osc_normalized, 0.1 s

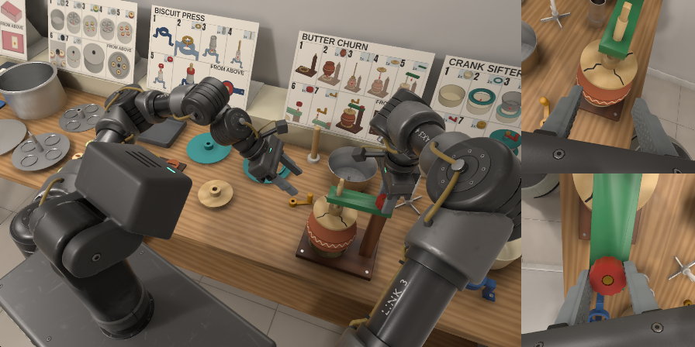R 600 -160 248, 0 0 -100, 83 56 0, 36. L 527 44 251, 29 -66 -69, -92 -40 -1, 56. Camera 5 -251 931, 54 41 -74, 60 -80 -1

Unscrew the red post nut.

[0.000, 0.000, 0.000, 0.000, 0.000, 0.000, 0.52, 0.000, 0.000, 0.000, 0.000, 0.000, 0.000, -0.02]
